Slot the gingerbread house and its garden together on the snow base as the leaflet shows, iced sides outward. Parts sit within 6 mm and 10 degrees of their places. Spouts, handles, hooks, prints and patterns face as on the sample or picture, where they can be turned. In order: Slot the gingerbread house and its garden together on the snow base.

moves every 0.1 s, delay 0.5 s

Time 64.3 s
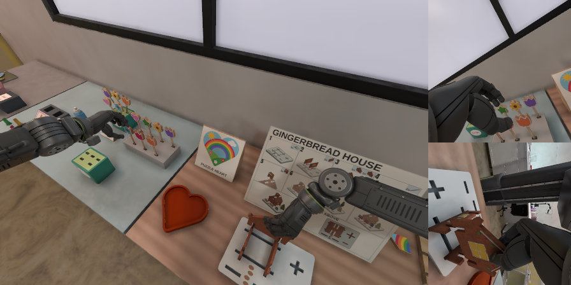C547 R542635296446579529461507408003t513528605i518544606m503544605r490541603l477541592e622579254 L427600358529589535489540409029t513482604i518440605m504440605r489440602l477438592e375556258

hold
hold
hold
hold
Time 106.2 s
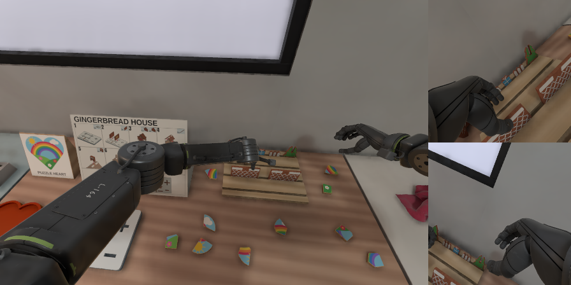C547 R596601342467588533505467594030t512518604i518560605m504560605r489561602l477562592e629560234 L540647359513599498473502404036t513485604i518436605m504436605r489436602l477435592e461582307

L494511499t500495500i500505500m500505500r500506500l500503500
L492515499t500496500i500505500m500505500r500506500l500504500
L491518500t500496500i500505500m500505500r500506500l500504500e500507496
L491517500i500505500m500505500r500506500l500504500e500506497
L493513499t500496500i500505500m500505500r500506500l500506500e501504498
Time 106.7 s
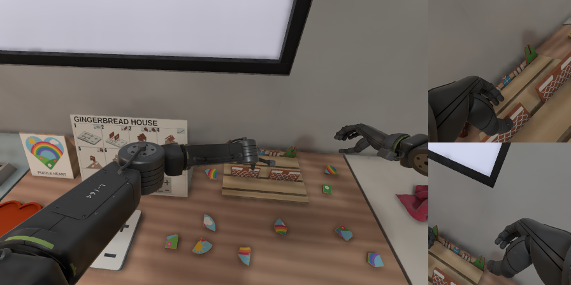C547 R596601342467588533505467594030t512518604i518560605m504560605r489561602l477562592e629560234 L540648359514599498473502404031t513482604i518439605m504439605r489439603l477436592e461583307

L495508499i500506500m500505500r500506500l500506500
Lt500496500i500506500m500505500r500506500l500506500
L498501499t500496500i500506500m500505500r500506499l500507499
Lt500496500i500506500m500505500r500505499l500507500
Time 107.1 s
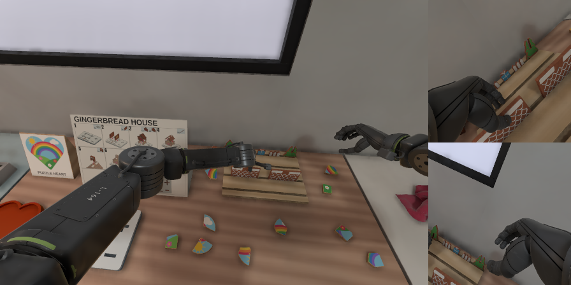C547 R596601342467588533505467594030t512518604i518560605m504560605r489561602l477562592e629560234 L538653359514599498473502404019t513477604i518445605m504445605r489447603l477441592e460585306

Li500504500m500505500l501506500
Lt500499500i500503499m500501500r500502500l501506500
Lt500493498i499505498m500500499r500503500l500505500
Lt501488496i499507497m500501499
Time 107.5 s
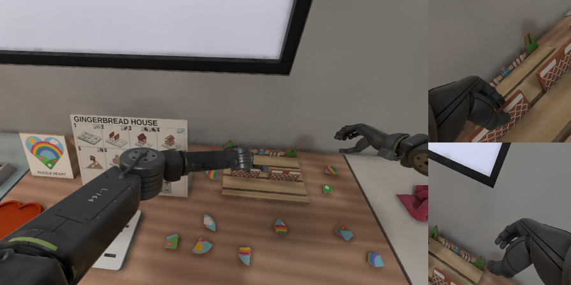C547 R596601342467588533505467594030t512518604i518560605m504560605r489561602l477562592e629560234 L537656359514599498473502404009t513473604i518452606m504451605r489454603l476448592e460586306

Lt501485495i499509497m500502499r501502499
L499497499r501503499
L499494498i499510496m500503498l500501500
L499485499r501502499
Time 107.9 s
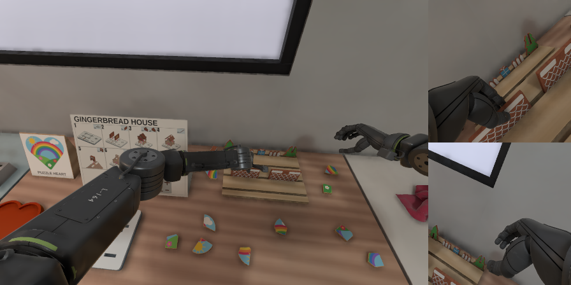C547 R596601342467588533505467594030t512518604i518560605m504560605r489561602l477562592e629560234 L537656359514599498473502404005t513473605i518454606m504455605r489458602l477456592e460586306

L499475499m500502499r501503499
L499460499
L499447498e487474511
L498437499e488467513
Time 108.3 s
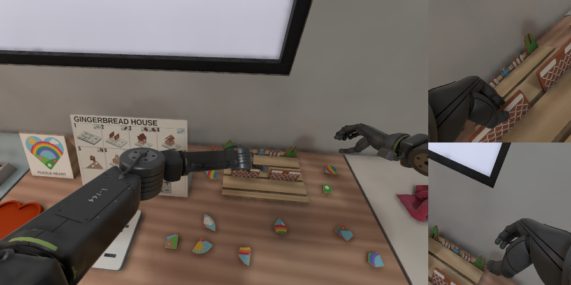C547 R596601342467588533505467594030t512518604i518560605m504560605r489561602l477562592e629560234 L537656359514599498473502404003t513471604i517454606m504456605r489459602l476458592e460586306

L499433499e490464512
L499431499e491464510
L499430499e493466508
L499430499e496464507
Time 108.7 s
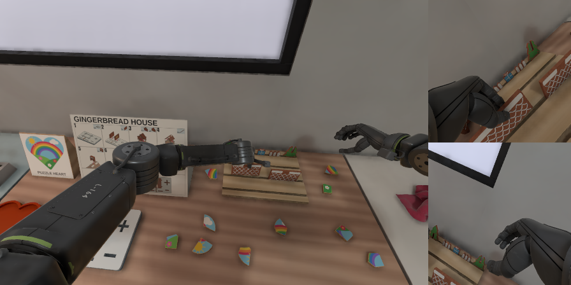C547 R596601342467588533505467594030t512518604i518560605m504560605r489561602l477562592e629560234 L537647359514599498473502404003t513471605i517455606m504456604r490459602l476459592e457583308

L499431498500501500500e496465505
L499432499e500464504
L499436499
L499448499
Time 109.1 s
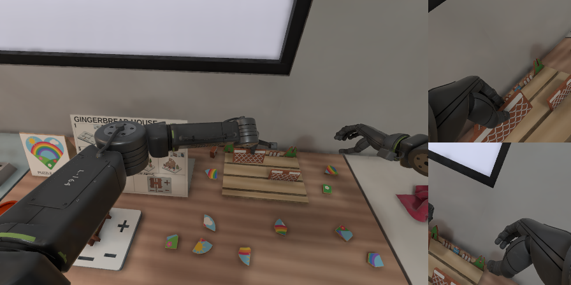C547 R596601342467588533505467594030t512518604i518560605m504560605r489561602l477562592e629560234 L537624359514599499473502404003t513471605i517455606m504456604r490460602l476459592e453572312

L499463498e503478500
L498479498t499486495e502485500
L498489499e502491500
Le502497500
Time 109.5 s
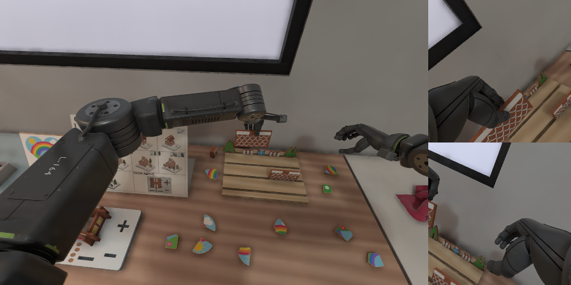C547 R596601342467588533505467594030t512518604i518560605m504560605r489561602l477562592e629560234 L537601359514599499473502404003t513471605i517455606m504456604r490460602l476459592e451560314

hold
hold
B500500501
B500502508
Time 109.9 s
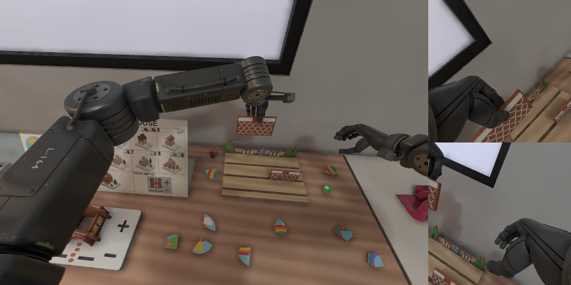C547 R596601342467588533505467594030t512518604i518560605m504560605r489561602l477562592e629560234 L537589359514599498472502404003t513471604i517455606m504456604r490460602l476459592e451552314

B501506523
B502511539
L495500500 B502515553
B502517564
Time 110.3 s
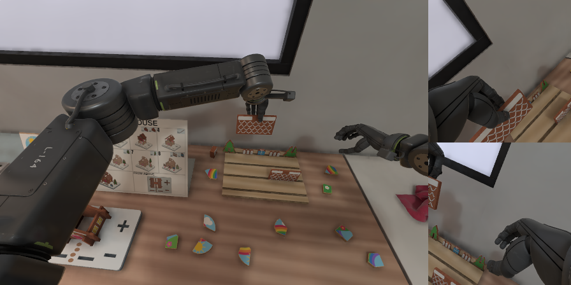C547 R596601342467588533505467594030t512518604i518560605m504560605r489561602l477562592e629560234 L537588359514599498472502404003t513471604i517455606m504456604r490460603l476459592e451550314

B502519571
B503519573
B503519570
B502517563
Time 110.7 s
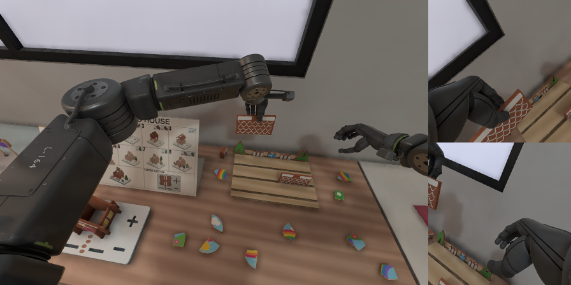C547 R595601342467588533505467594030t512518604i518560605m504560605r489561602l477562592e629560232 L536589360513599499472502404003t513471604i517455606m504456604r490460603l476459592e452551315

B501514553
B501510540
B501506524
hold
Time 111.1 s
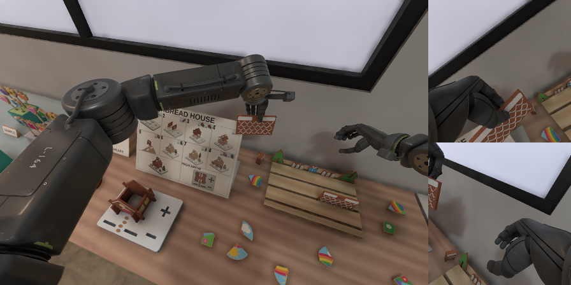C547 R596601342467589533505467594030t512518604i518560605m504560605r489561602l477562592e631560230 L537589359514599498472502404003t513471604i517455606m504456604r490460603l476459592e455551314

hold
hold
hold
hold
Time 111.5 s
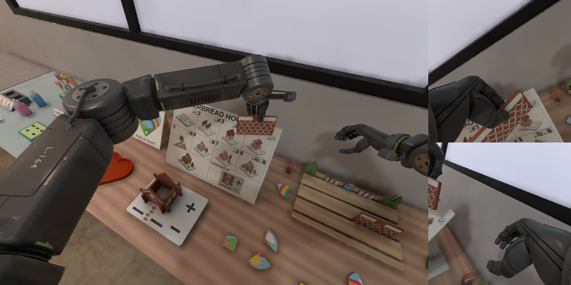C547 R596600342467589533505467594030t512518604i518560605m504560605r489561602l477562592e631560232 L537589359514599498472502404003t513471604i517455606m504456604r490460603l476459592e454550314

hold
Lm500501500r500503498
hold
hold
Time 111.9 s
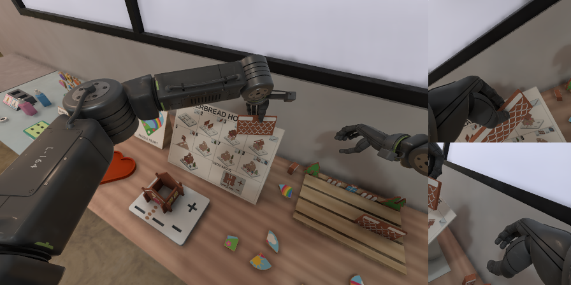C547 R596601342467588533505467594030t512518604i518560605m504560605r489561602l477562592e629560234 L537589359514599498472502404003t513471604i517455606m504456604r490460603l476459592e451551314

L498498498
R498499499 L496497498500501500500
L491497498499504500500
L487497496498507500500
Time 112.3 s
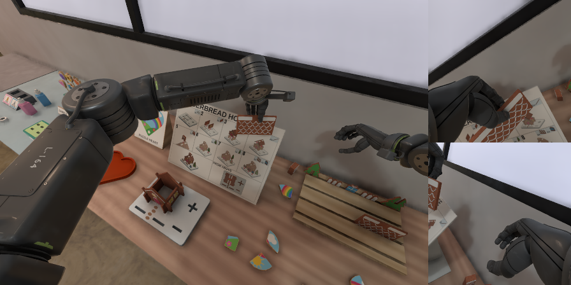C547 R596601342467589533505467594030t512518604i518560605m504560605r489561602l477562592e630560234 L537589359514599498472502404003t513471604i517455606m504456605r489460602l476459592e451551314

L481499495496510501500
L476502493495513501500
L472505492494516502500
L470507492494518502500
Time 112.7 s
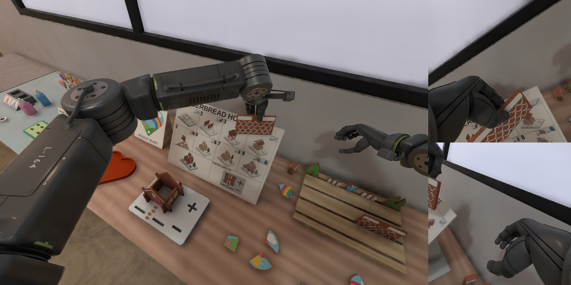C547 R596601342467588533505467594030t512518604i518560605m504560605r489561602l477562592e629560234 L536588359514599498472502404003t513471604i517454606m504456605r489460602l476459592e450550314

L469509492493518502500
L469510492493519502500
L469511491494519503500
L469512491494519504500
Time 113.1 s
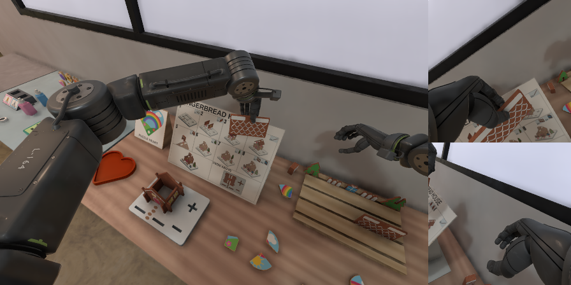C547 R596601342467588533505467594030t512518604i518560605m504560605r489561602l477562592e629560234 L530589357512599492460498408003t513471604i517454606m504456605r489460602l476459592e445551314

L469511491494518504500e483505496
L470511491494518504500
L470512491494518504500
L470512491495518505500e489501497
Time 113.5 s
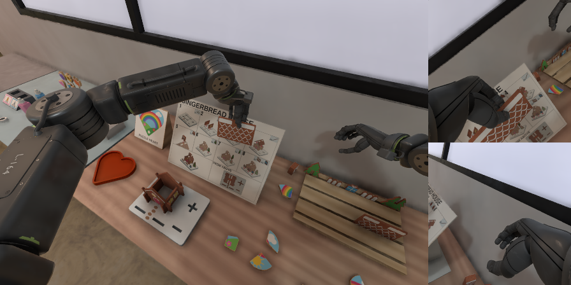C547 R596601342467588533505467594030t512518604i518560605m504560605r489561602l477562592e630560234 L520592355507598483441490420003t513471604i517454606m504456605r489460602l476459592e435554313

L470512492495518505500e488496496
L470512491496518505500e491491498
L470513491495519505500e492490498
L470513491496519506500e493490498
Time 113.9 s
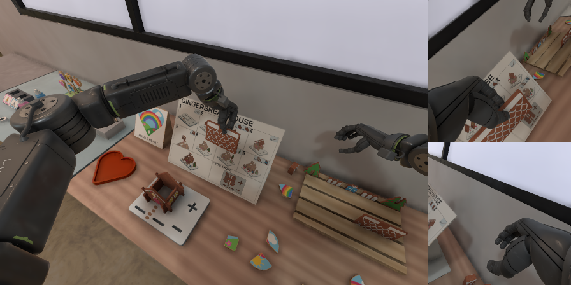C547 R596601342467588533505467594030t512518604i518560605m504560605r489561602l477562592e630560234 L510596352497597476426482435003t513471604i517454606m504456605r489460602l476459592e428557311

L470513491496519506500e494492498
Re500500502 L471512491496518506500e495492498
L470513490497518506500e495492498
Re500501503 L470514490497519507500e496491498
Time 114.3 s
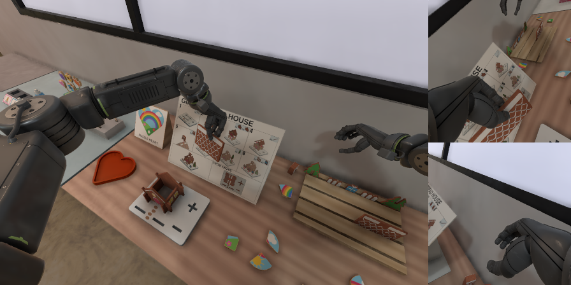C547 R596601342467588533505467594030t512518604i518560605m504560605r489561602l477562592e630560234 L499601349486595472415474454003t513471604i517454606m504456605r489460602l476459592e424556310

L470514490498519507500e496491498
L470514490498519507500t499487496r501502499e498491499
L470514490498519507500e497491498
L470515489498519507500e499490499
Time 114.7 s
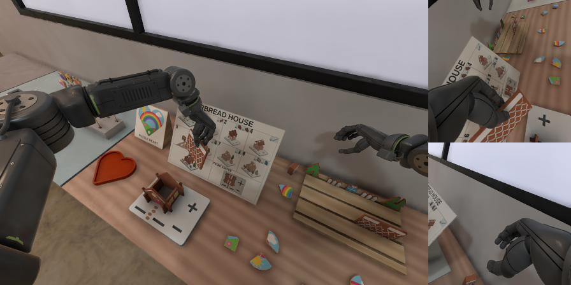C547 R596601342467588533505467594030t512518604i518560605m504560605r489561602l477562592e630560234 L489606346473592472409466475003t513471604i517454606m504456605r489460602l476459592e421553309

L470514490499519507500e498488498
L470515489499519507500e498489498
L471515490500519507500e498490498
L471515489500519507500e499489498
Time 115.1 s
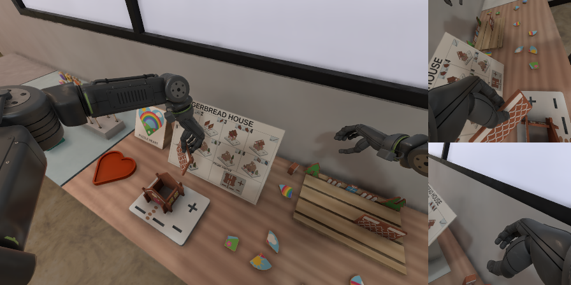C547 R596601342467588533505467594030t512518604i518560605m504560605r489561602l477562592e630559234 L479611343460589477409459497003t513471605i517455606m504456605r489459602l476459592e419550308

L471516490500519507500e499490498
L471516490501518507500e498492498
L472516490501518507500
L473517489502518507500
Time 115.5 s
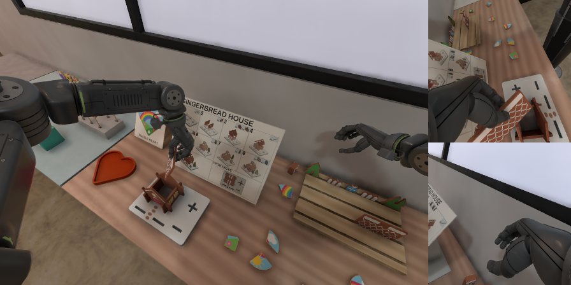C547 R596601342467588533505467594030t512518604i518560605m504560605r489561602l477562592e630559234 L468616341449585487414451518003t513471605i517455606m504456605r490459602l476459592e417546307

L476519490502517507500
L480520492502517506500
L485522493502515505500
L490523495502514505500
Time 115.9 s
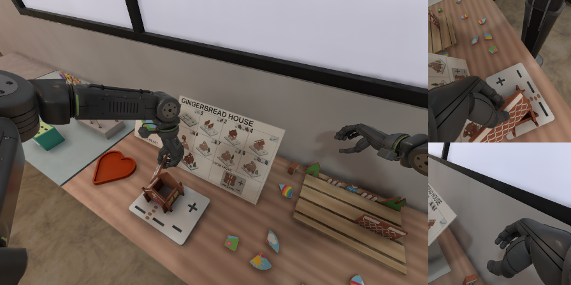C547 R596601342467588533505467594030t512518604i518560605m504560605r489561602l477562592e630559234 L458621338441580499425445535003t513471605i517455606m504456605r490459602l476459592e416543306

L494523496502511504500
L497521497501508503500
L499516498
L499510499
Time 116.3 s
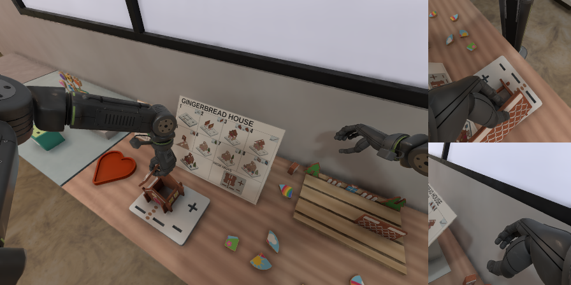C547 R596601342467588533505467594030t512518604i518560605m504560605r489561602l477562592e630559234 L451628336436576514438438548003t513471605i517455606m504456605r490459602l476459592e414543305

L499505499
hold
hold
hold
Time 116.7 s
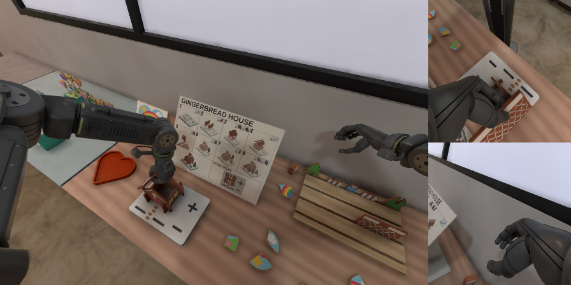C547 R596601342467588533505467594030t512518604i518560605m504560605r489561602l477562592e630559234 L448636335435572523447435555003t513471605i517455606m504456605r490459602l476459592e415547306

L499500499501500500500
L499503499502499499500
L499505499
L499506499
L499506499
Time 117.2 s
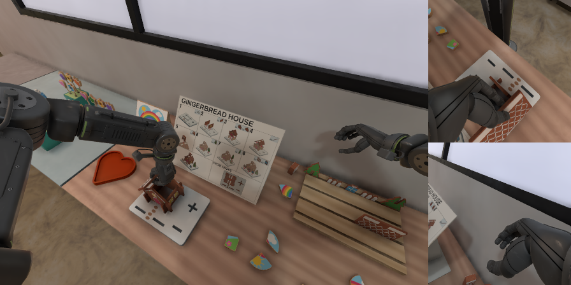C547 R596601342467588533505467594030t512518604i518560605m504560605r489561602l477562592e630559234 L448638335435572524448435555003t513471605i517455606m504456605r490459602l476459592e416549307

L499506499
L499507499
L499506499
L499505499
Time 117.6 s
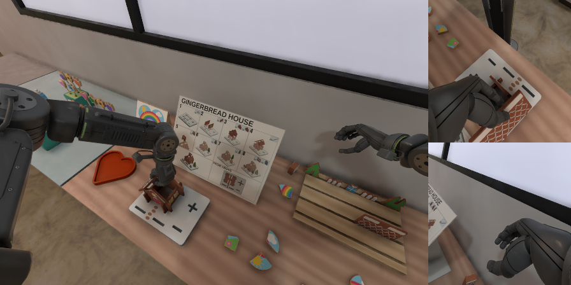C547 R596601342467588533505467594030t512518604i518560605m504560605r489561602l477562592e630559234 L448639335435572524447434554003t513471605i517455606m504456605r490459602l476459592e415549307

Li501509497m500502499r500501499
hold
hold
hold
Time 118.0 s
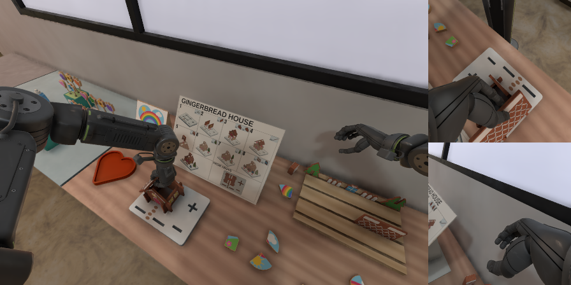C547 R596601342467588533505467594030t512518604i518560605m504560605r489561602l477562592e630559234 L448641335435572524447434553003t513471605i517455606m504456605r490459602l476459592e416551307

R499497499 L500500498t499493498i499504499m500501500r500501499
R499495499 Lt500499500i499500500m500501500r500501500
R499492499 Lt500501500i500499500m500499500r500499500l500499500
R499490498 L499499499t500501500i500498500m500498500r500498500l500498500
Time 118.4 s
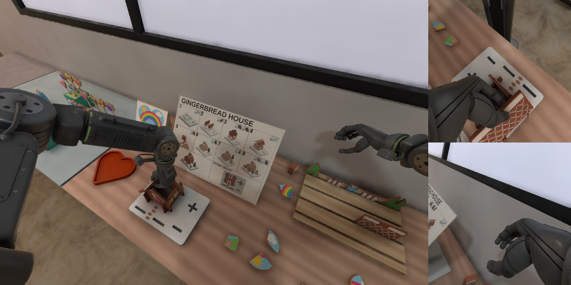C547 R596601342467588533505467594030t512518604i518560605m504560605r489561602l477562592e630559234 L448642335435572524447434553003t513471605i519455606m503456605r489458602l476459592e416551307

R498490498 Lt500502500i500498500m500497500r500497500l500497500
R498492499 Lt500503500i500497500m500497500r500497500l500496500
R498495499 Lt500507500i500490499m500491500r500488500l500488500
L500499499t500508500i499489499m500489500r501489500l500485500
